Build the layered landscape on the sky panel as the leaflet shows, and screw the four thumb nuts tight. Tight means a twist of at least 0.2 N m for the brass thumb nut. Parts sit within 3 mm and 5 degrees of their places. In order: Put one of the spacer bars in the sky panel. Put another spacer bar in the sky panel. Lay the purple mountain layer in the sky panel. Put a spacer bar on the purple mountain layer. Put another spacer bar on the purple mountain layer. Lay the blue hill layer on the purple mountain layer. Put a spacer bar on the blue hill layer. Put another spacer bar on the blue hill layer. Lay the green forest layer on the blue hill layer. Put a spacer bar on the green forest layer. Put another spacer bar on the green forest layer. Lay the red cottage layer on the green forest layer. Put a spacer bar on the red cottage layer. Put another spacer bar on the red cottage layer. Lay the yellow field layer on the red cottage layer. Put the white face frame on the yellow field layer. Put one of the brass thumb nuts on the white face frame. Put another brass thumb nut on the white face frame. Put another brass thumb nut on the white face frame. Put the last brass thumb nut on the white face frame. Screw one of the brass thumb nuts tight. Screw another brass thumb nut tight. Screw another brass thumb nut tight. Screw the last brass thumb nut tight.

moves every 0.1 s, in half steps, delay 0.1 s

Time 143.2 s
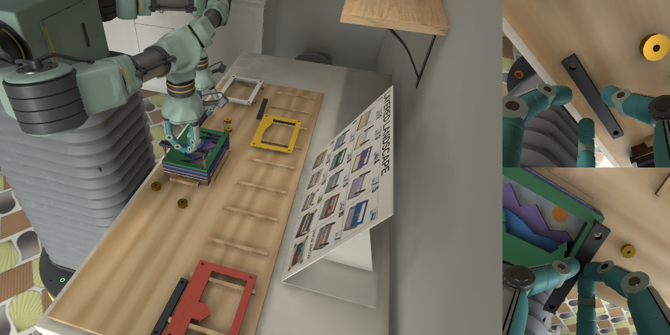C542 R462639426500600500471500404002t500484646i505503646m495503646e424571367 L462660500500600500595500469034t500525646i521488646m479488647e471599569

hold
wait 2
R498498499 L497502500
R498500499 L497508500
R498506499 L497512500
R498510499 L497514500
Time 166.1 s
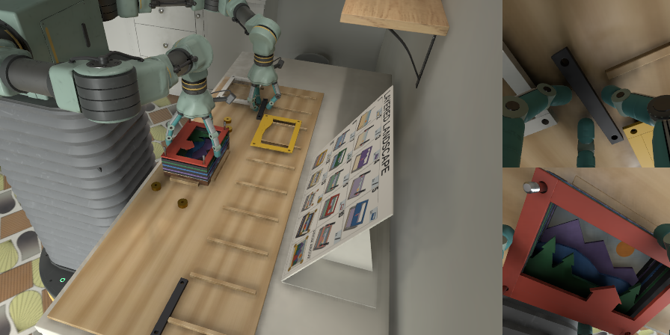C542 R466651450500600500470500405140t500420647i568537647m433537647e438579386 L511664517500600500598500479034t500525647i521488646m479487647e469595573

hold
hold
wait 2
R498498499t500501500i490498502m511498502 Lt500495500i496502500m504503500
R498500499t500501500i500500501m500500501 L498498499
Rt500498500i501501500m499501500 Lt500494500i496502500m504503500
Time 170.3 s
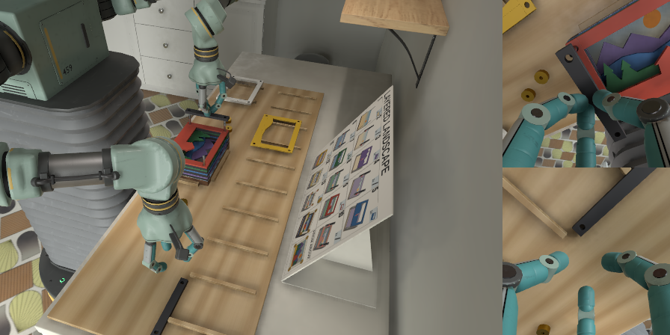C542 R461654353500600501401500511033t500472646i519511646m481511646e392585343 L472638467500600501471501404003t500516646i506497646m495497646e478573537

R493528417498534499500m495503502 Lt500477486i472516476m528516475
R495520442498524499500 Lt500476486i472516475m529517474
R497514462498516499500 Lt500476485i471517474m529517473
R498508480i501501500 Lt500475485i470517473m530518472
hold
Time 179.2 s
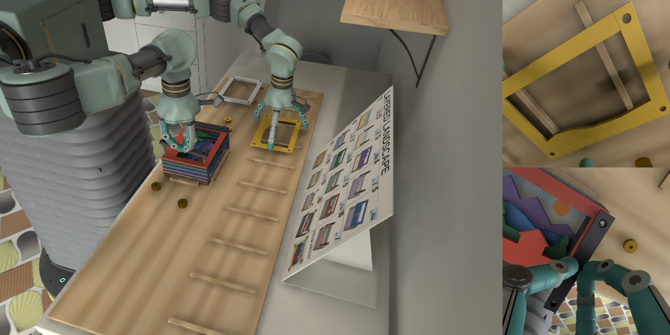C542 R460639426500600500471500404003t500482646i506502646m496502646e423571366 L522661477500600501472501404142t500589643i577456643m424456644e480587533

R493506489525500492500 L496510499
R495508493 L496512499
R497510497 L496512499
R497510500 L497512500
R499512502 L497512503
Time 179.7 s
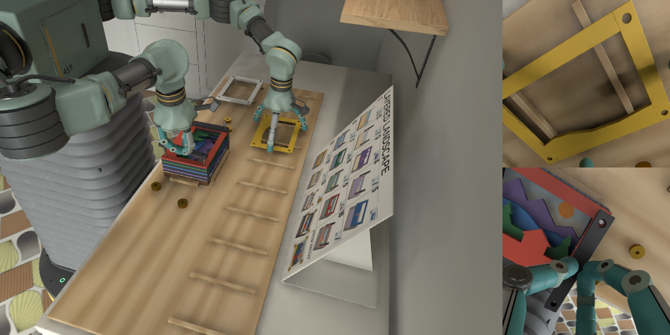C542 R459640425504599512471512405003t500482646i506502646m496502646e418577360 L521663477500600501472501404142t500589643i577456643m424456644e480589533

R499512502
R497512500
R497512500
R497512500
R497512500
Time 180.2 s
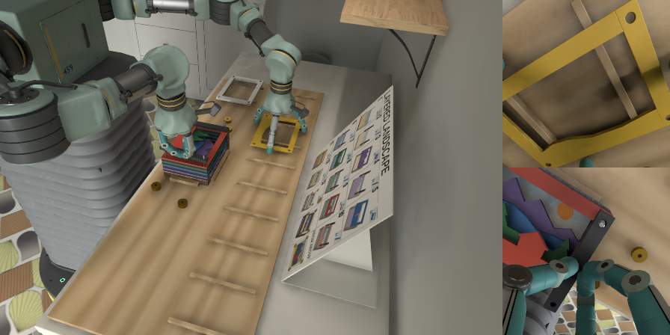C542 R459643425504599512471513405003t500482646i506502646m496502646e418578360 L521665477500600501472501404142t500589643i577456643m424456644e480589532

R497510500
hold
hold
hold
hold
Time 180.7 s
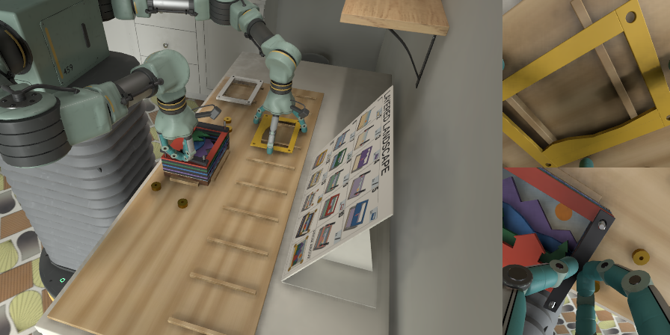C542 R459645425504599512471512405003t500482646i506502646m496502646e418579360 L521665477500600501472501404142t500589643i577456643m424456644e480589533

R497498500498500499500
R497494503495500493500
R495490503493500489500
R495490503493500489500
R496494502495500493500
hold
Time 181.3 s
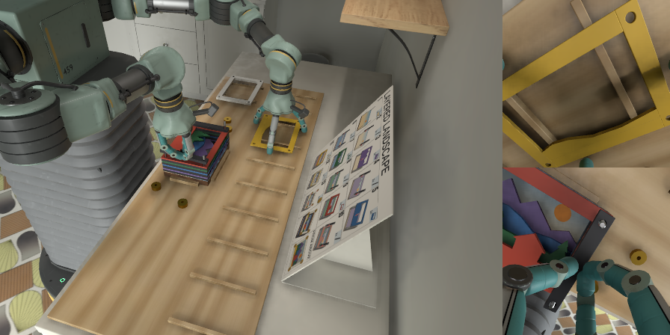C542 R459644425509599509472511405003t500482646i506502646m496502646e418578360 L521665477500600501472501404142t500589643i577456643m424456644e480589533

R498498499
R500498500
hold
R502500501
R500500503
R497500503
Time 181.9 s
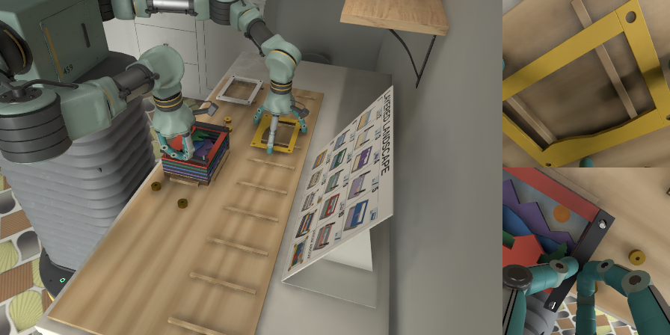C542 R459644425509599508472510405003t500482646i506502646m496502646e419578360 L521665477500600501472501404142t500589643i577456643m424456644e480589533

hold
R495500503
R496500502
R497502500
hold
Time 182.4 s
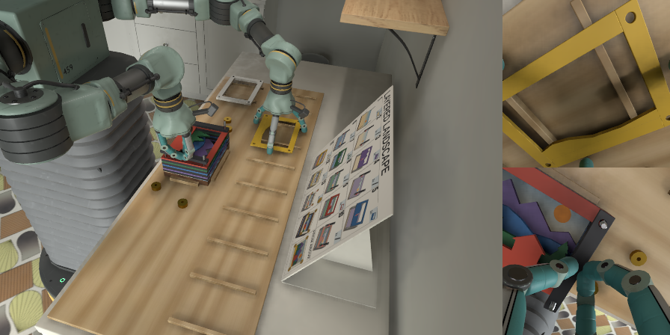C542 R459645426509599508472510405003t500482646i506502646m496502646e419578360 L521665477500600501472501404142t500589643i577456643m424456644e480590532

hold
hold
R496506502494500498500 L497498500t500497502i497502502m503502502
R497512503489500494500t500520489i475487479m526485478 L497500500t500488503i489506503m510506503
R496512505t500517491i478488483m523487482 Lt500488503i489507503m511506503
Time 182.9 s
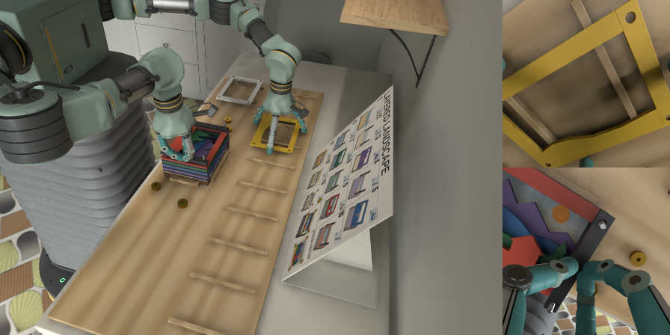C542 R459646425510599506472509404003t500482646i506502646m496502646e419578361 L521665477500600501472501404142t500584645i573458645m428458645e480590532

R497506503493500497500t500515493i480490486m520489485 Li492504502
Rt500513493i482491487m519490486 L499498502t500504499i495502502m504502502
Rt500512495i483492489m517491488 Lt500503500i489505504m511505504
Rt500511495i484492490m516491489 Lt500497502i483509505m516509505
Rt500510495i485493490m516492489 Lt500493503i482509505m518509505
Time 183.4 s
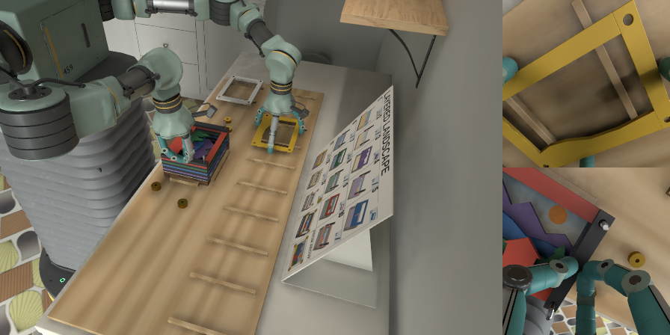C542 R459647426511599503472506404003t500482646i506502646m496502646e420578362 L521665477500600501472501404141t500581646i568463647m432463647e480590532

Ri486493491m515492490 Lm518508504
R499500502t500506497i493497494m508497494 Li482507504
Rt500498499i506505499m493505499 L497496500
Rt500493501i515511501m483511501 L496480502m518506504
Rt500491501i515510501m483510501 L491460498i482506504
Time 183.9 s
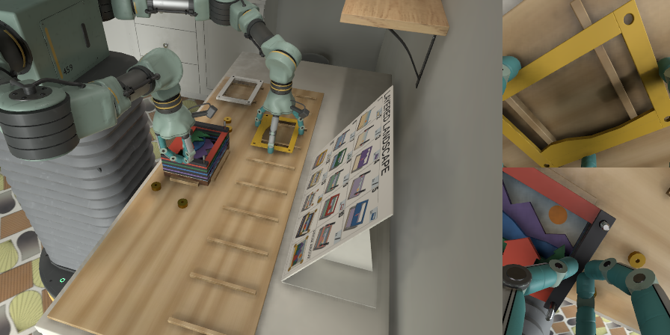C542 R459647426511599503472506404014t500480645i511506645m490506645e421578362 L521665477500600500472501404139t500580647i568464647m432464647e480589532

Rt500494501i511507501m488507501 L474422487t500495501m519505504
R497496500 L450392473
R497484500 L417378453
R497470495498496499500 L387382439i481506504
R496454476496476502500 L363398425e492444481
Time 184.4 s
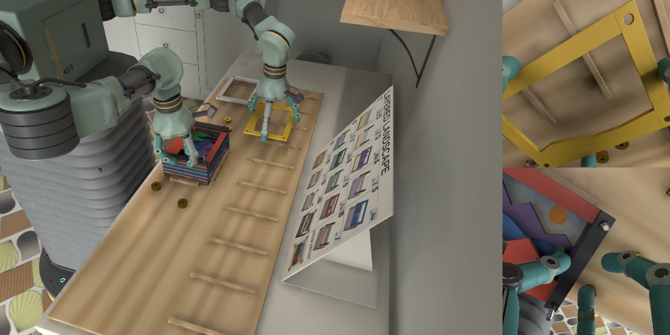C542 R459646426511599503472506404036t500474646i522513646m478513646e420577362 L512647471501600500472500404139t500579647i568464647m432464647e479578534

R495446449495450503500 L349414416i481505504
R493446420491418508500 L341434410
R491452397490396510500 L337450409499502502500m519505504
R490462392490388510500 L340472412
R489472396492392509500 L351492418
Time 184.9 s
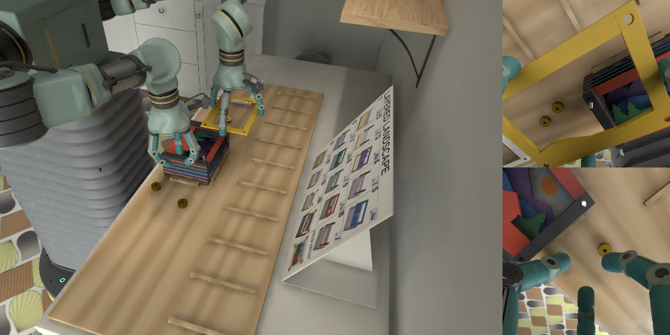C542 R458637411506600501520500402036t500474646i522513646m478513646e411568356 L482635454501600500472500404139t500579647i568464647m432464647e478570524

R490482410495406509500 L375516432
R492490427495422509500 L403534448m519504504
R495496449497442507500 L438542468
R496502466496462505500 L466538485i481504504
R498502483499478502500 L485524496
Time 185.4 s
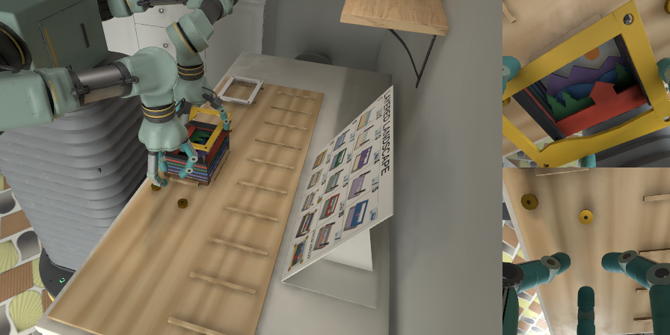C542 R457635397500600500565500424036t500474646i522513646m478513646e403565352 L464640444500600500472500404139t500579647i568464647m432464647e477574513

hold
L496504502
Lt500496501m520505504
hold
hold
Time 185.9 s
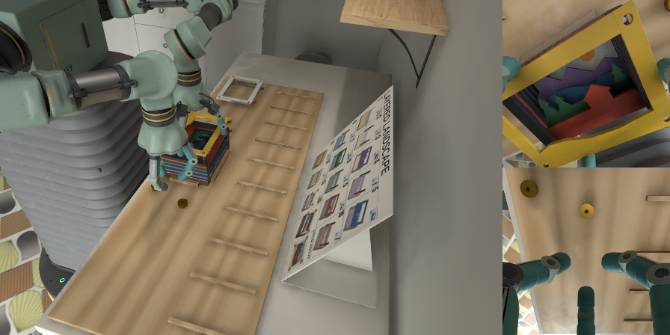C542 R457636396500600500568500427036t500474646i522513646m478513646e403565352 L464642444500600500471500404139t500579647i568464647m432463647e477576512

hold
Lm520504504
R499496504 L499496504t500497501i480504504
R498496506 L501496506
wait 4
L499498502
L499502502
L499504502
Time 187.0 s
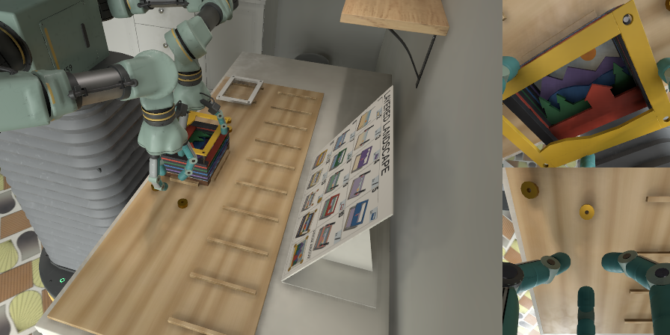C542 R456636396500600500568500427036t500474646i522513646m478513646e403565352 L464642444500600500471500404139t500579647i568463647m432463647e477576513

L499508502
L499510502
L497512503
L497514503i480503504
L497514503
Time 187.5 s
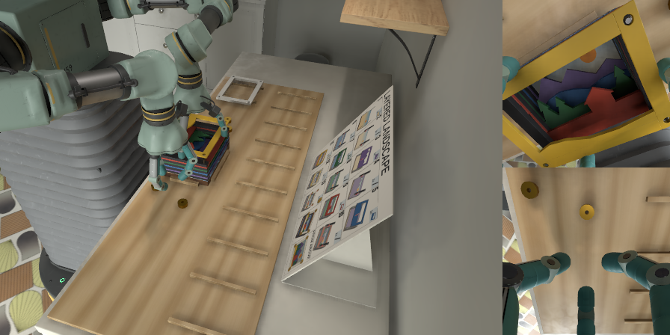C542 R456636396500600500568500427036t500474646i522513646m478513646e403565352 L464644444500600500471500404139t500579647i568463647m432463647e477577513

L497514503
L499512502t500498501
L499512502
L499512502
L499510502
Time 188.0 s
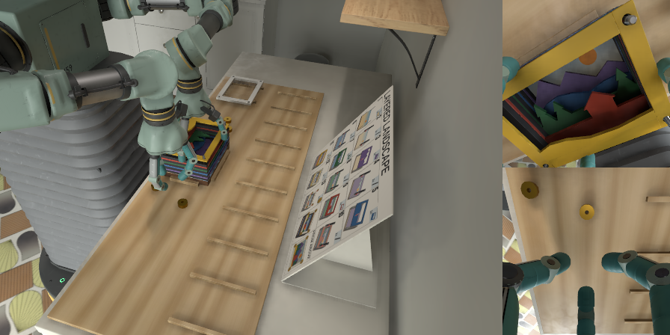C542 R456636396500600500568500427036t500474646i522513646m478513646e403565352 L464647444500600500471500404140t500579647i568463647m432463647e477579512

hold
L497502503
hold
hold
hold
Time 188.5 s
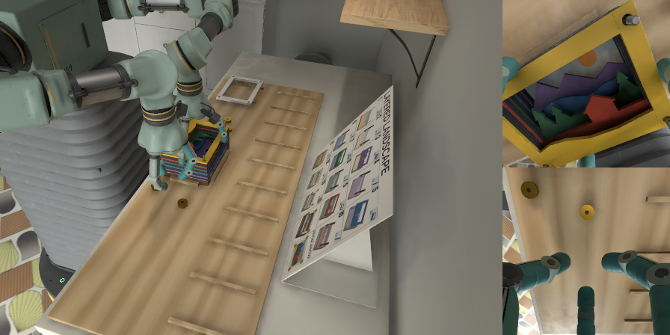C542 R457636396500600500568500427036t500474646i522513646m478513646e403565352 L464648444500600500471500404140t500579647i568463647m432463647e477580512

Lt500499500i486504503m515505503
L499500502i495501501m505501501
Lt500501500i501499500m499499500
Lt500502500i502499500m498499500
Lt500504500i502498501m498498501
L499494504t500504499i503498500m497498500
L499480504t500507497i506495497m494495497
L501464511i505496496
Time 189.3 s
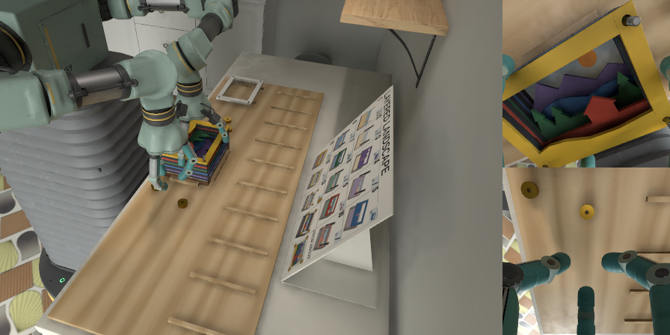C542 R456636396500600500568500427036t500474646i522513646m478513646e403565352 L464648444500600500471500404142t500584646i573460647m427460646e477580512

L509452540t500503498i503496497m497496497
L520450578
L533462622e510478621
L542478655e506490654
L550496674e497500672
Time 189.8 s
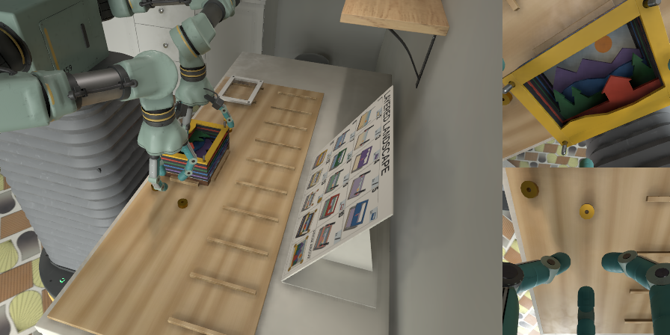C542 R456636396500600500568500427036t500474646i522513646m478513646e403565352 L467641455500600500471500404142t500588643i576456643m424456643e479575528

L551508682e485506678
L549518684e471510679
L548522683e458512677
L548528683e445516669
L549532681e436520659
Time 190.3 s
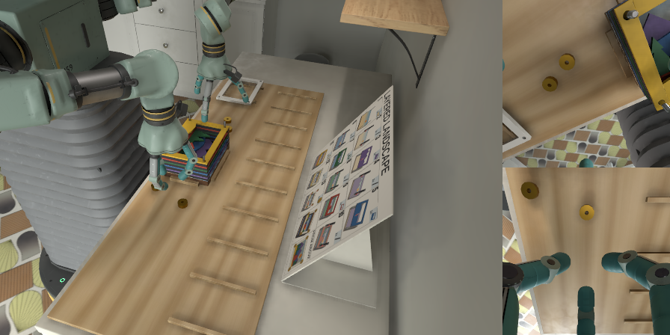C542 R457636396500600500568500427036t500474646i522513646m478513646e403565352 L478643489500600499471499404142t500588643i576456643m424456643e473576563

L549538681
L549542678
L545544670
L542546658503500500500
L535546631
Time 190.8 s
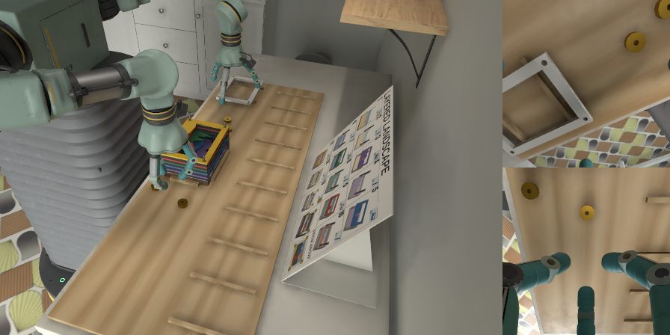C542 R457636396500600500568500427036t500474646i522513646m478513646e403565352 L487651523500600499471499404142t500588643i576456643m424456643e459581590

L530544606
R498498499 L518538573
L511528547
L504518524
hold
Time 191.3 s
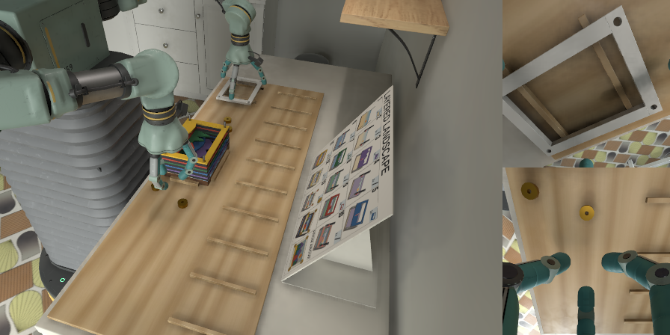C542 R457636396500600500568500427036t500474646i522513646m478513646e403565352 L492659541500600500471500404142t500588643i576456643m424456643e452585597

hold
hold
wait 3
L497496497
L497496495
hold
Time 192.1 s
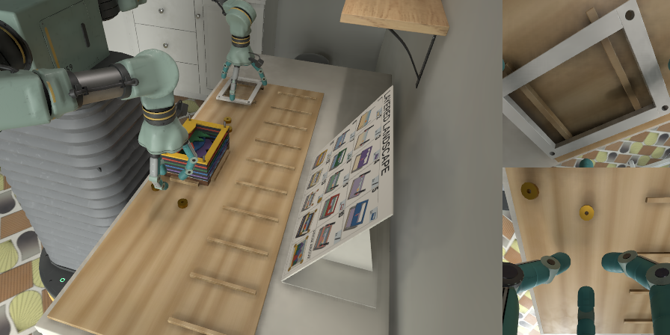C542 R457636396500600500568500427036t500474646i522513646m478513646e403565352 L493660541500600500471500404142t500588643i576456643m424456643e452585597

hold
hold
hold
L497508500
L497516500
L497522500
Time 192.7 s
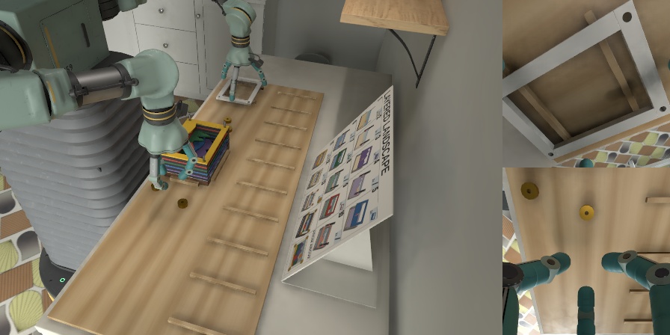C542 R457636396500600500568500427036t500474646i522513646m478513646e403565352 L493661541500600500471500404142t500588643i576456643m424456643e452585597

L497520500
hold
hold
hold
hold
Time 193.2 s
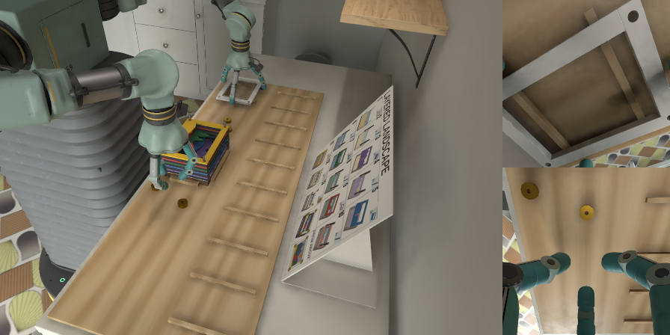C542 R457636396500600500568500427036t500474646i522513646m478513646e403565352 L492664541500600500471500404142t500588643i576456643m424456643e453586596

L498500499t500493503i496502502m504502502
Lt500485503i489506503m510506503
Li490506503m510506503
Lt500501500i493505502m508505502
L497498500t500509499i495503503m506503503
Lt500503500i489506504m512506504
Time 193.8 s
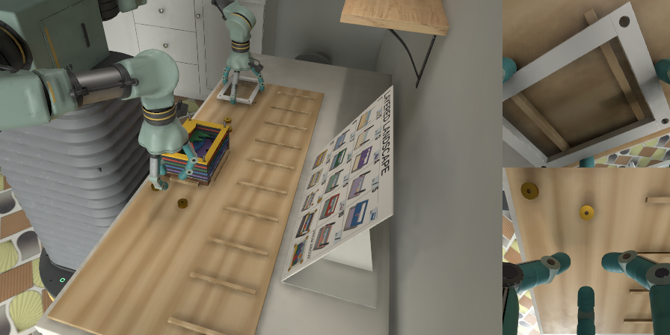C542 R457636396500600500568500427036t500474646i522513646m478513646e403565352 L493664541500600500471500404142t500581646i569462646m431461646e453587596

Lt500494502i482509505m518509505
Lt500492502i481509504m518509504
Lm518507504
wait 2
L498496499
L497484497
L496468492
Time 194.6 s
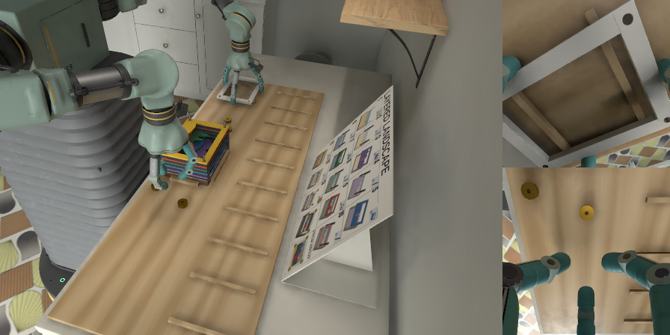C542 R457636396500600500568500427036t500474646i522513646m478513646e403565352 L493664541500600501471501404139t500579647i568465647m432464647e453586596

L488444467i482506504
L479426437m519506504
L468418400
L461420370m519505504
L455426353i482505504
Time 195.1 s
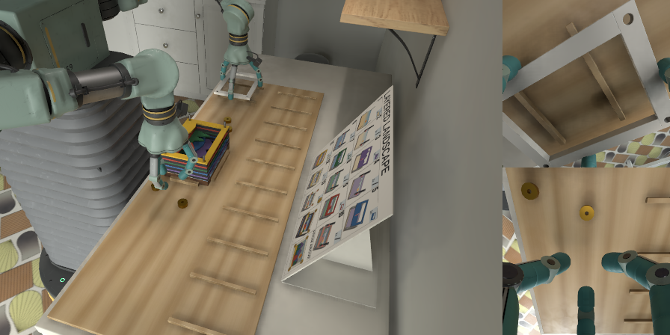C542 R457636397500600500568500427036t500474646i522513646m478513646e403565352 L490653531500600500471500404139t500579647i568465647m432465647e458581591

L452434346e574460390
L451440342
L449446340
L449452338i481505504
L449456338
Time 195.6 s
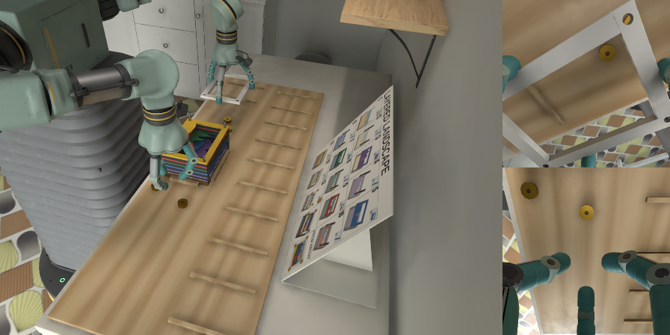C542 R457636396500600500568500427036t500474646i522513646m478513646e403565352 L481642502501600501471501404139t500579647i568465647m432464647e471574568

L447462336
L447468336
L447474336
L447480336
L451492347
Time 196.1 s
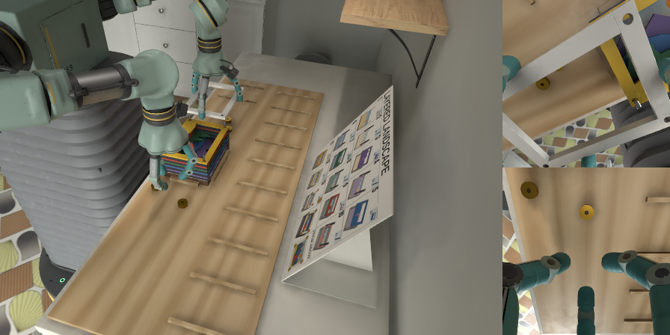C542 R457636396500600500568500427036t500474646i522513646m478513646e403565352 L472636470500600501471501404139t500579647i568465647m432464647e478571536

L455502361m519505504
L463518387
L471528415
L482532446
L489528473
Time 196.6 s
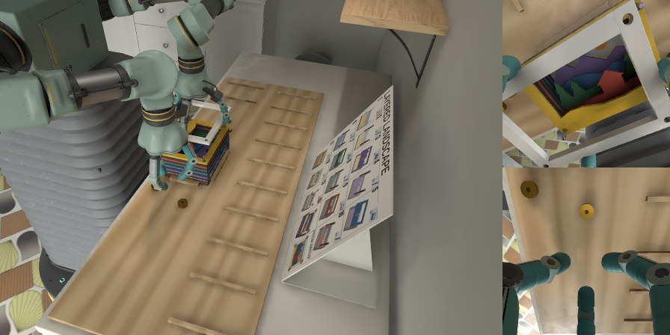C542 R457636396500600500568500427036t500474646i522513646m478513646e403565352 L464638446500600501471501404139t500579647i568465647m432464647e477573514

L495518491
Lm519504504
hold
hold
L499498502m519505504
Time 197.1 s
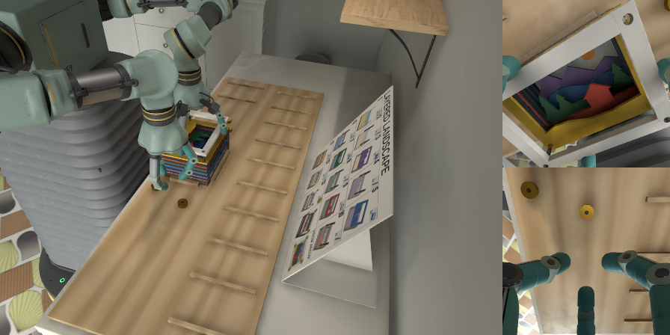C542 R457636396500600500568500427036t500474646i522513646m478513646e403565352 L464641444500600500471501404139t500579647i568465647m432464647e477575512

hold
Li481504504
L499500502
L497502503
L497506503
L497508503
L500510503m519504504
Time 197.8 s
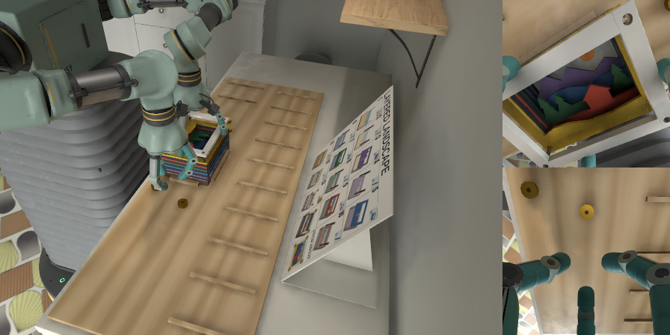C542 R457636396500600500568500427036t500474646i522513646m478513646e403565352 L464642444500600500471500404139t500579647i568464647m432464647e477576512

L500512503
L499512502
L497514503
L497514503
L497512503
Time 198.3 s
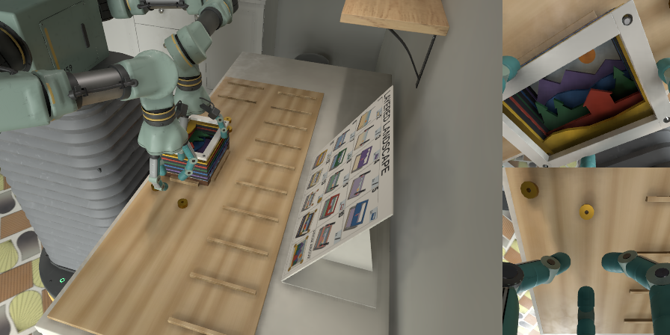C542 R457636396500600500568500427036t500474646i522513646m478513646e403565352 L464645444500600500471501404139t500578647i568464647m432464647e477578512

L497508503i480504504
hold
hold
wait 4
L501498506
hold
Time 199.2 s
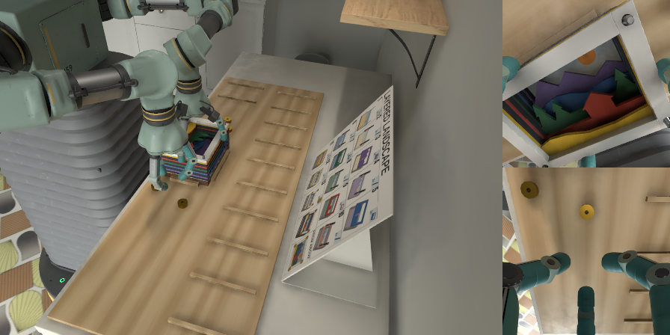C542 R457636396500600500568500427036t500474646i522513646m478513646e403565352 L464646444500600500471500404139t500578647i568464647m432464647e477579512

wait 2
Lt500497501i486504503m514504503
L499500504t500499500i495501501m505501501
Lt500501500i501500500m499500500
Lt500502500i502499500m498499500
L497498503t500503500i502498500m497498500
L497494503t500504500i503497500m497497500
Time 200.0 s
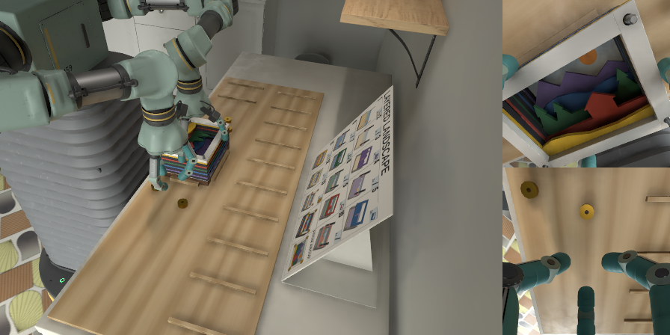C542 R457636396500600500568500427036t500474646i522513646m478513646e403565352 L464647444500600500471500404142t500581646i571463646m430463646e477579512

L497482503t500506498i505495498m495495498
L499468502m497496498
L499454502i502497498m498497498
L499450502t500501499
L497460503
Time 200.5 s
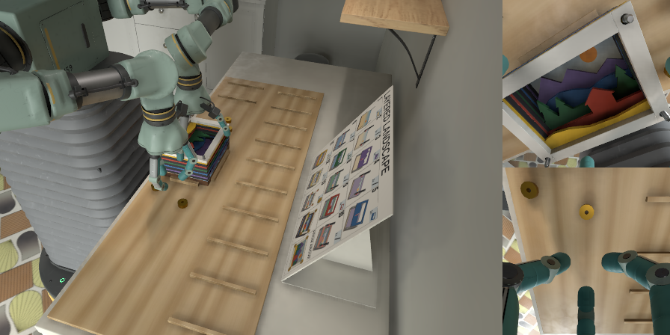C542 R457636396500600500568500427036t500474646i522513646m478513646e403565352 L464643444500600500471500404142t500587644i575458644m425458644e477575513

Li500499500
Li500499500
hold
hold
L499492504500498500500t500494503i495503503m504502503
R499500504 L501486511500492500500t500486503i489506503m511505503
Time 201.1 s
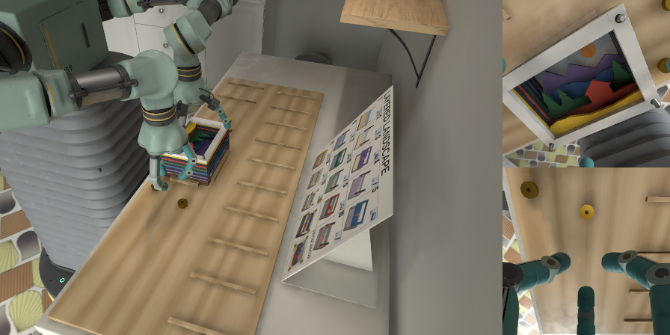C542 R457636396500600500568500427036t500474646i522513646m478513646e403565352 L464639444500600500471500404142t500587644i575457644m425457644e477573513

R500514510 L505482525500478500500i489506502m511506502
R503534518 L513480541500464500500i490506500m510505500
R508566532 L521480560498446499500t500499500i490506500m510506500
R512594543 L526482575498430499500t500497500i490506500m510506500
R512606548 L529488588498420499500t500492500i490506500m510506500
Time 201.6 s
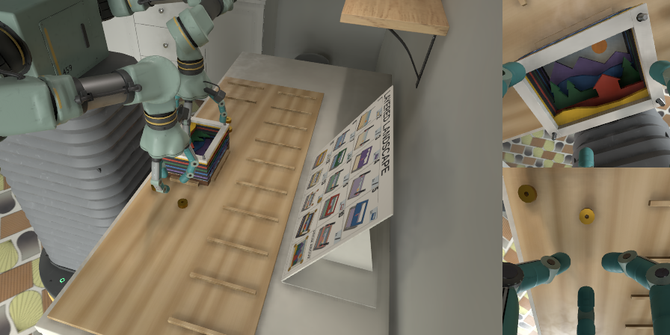C542 R457642399500600500568500427036t500474646i522513646m478513646e407570353 L466636450500600500491500400123t500574647i558467647m441466647e478572521

R510602544 L531492595500412500500t500491500i490506500m510506500e508522592
R506580533 L533498599500410500500t500491500i490506500m510506500
R502556523 L533504599500408500500t500492500i490506500m510506500
R500532513 L533510599500408500500t500492500i490506500m510506500
L532516598500408500500t500491500i490506500m510506500
